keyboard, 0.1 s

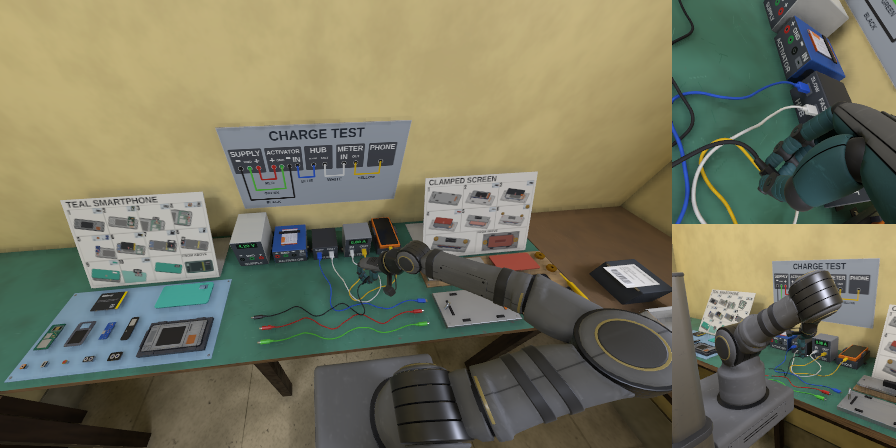R 94 609 383, 0 100 0, -77 0 64, 6, tips 13 29 104, 18 48 106, 3 47 105. Base. Head -6 44. Camera 690, 0 70 72, 100 0 0

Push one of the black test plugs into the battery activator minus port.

> a21 w2 q4 x6
